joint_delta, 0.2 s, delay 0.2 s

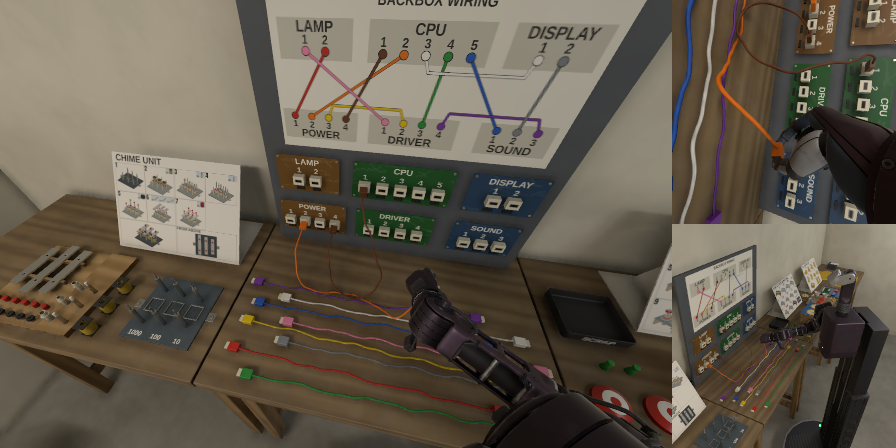R joints -18 44 -5 127 -14 -74 13, 377 -381 966, 7 -72 -69, 100 7 4, 5, tips 10 27 104, 17 53 105, 5 38 53, -8 36 47, -18 36 42. Torso joints 800. Base. Head -23 43. Camera 126 -35 1526, 67 -28 -68, -39 -92 0

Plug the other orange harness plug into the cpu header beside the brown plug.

R575478379567500491412495t506522491i500477490m500500500r500500501l500500500 B500500500
